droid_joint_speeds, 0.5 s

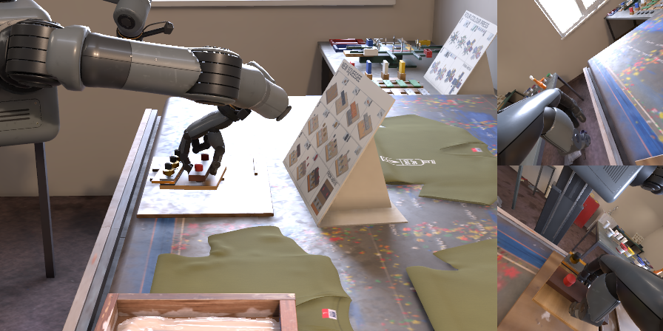R joints 76 37 -89 76 -52 77 70, 445 17 82, -1 4 -100, -87 49 3, 30, tips 16 23 123, 26 69 125, 6 69 124, -13 42 57. L joints 99 110 -104 126 -112 94 -63, 402 410 193, -1 0 -100, -12 -99 0, 21, tips 17 -28 124, 25 -65 125, 6 -65 125, -13 -40 67. Torso joints 693. Base. Camera -85 -1615 657, 35 88 -32, 93 -37 0

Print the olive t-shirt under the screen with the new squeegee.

[0.08, 0.07, 0.06, 0.08, 0.04, 0.08, 0.08, 0.85, 0.000, 0.000, 0.000, 0.000, 0.000, 0.000, 0.000, 0.000, 0.000, 0.000, 0.000, 0.000, 0.00, 0.00, 0.00, 0.00, 0.00, 0.00, 0.00, 0.78, 0.000, 0.000, 0.000, 0.000, 0.000, 0.000, 0.000, 0.000, 0.000, 0.000, 0.000, 0.000, 0.000, 0.000, 0.000, 0.000]
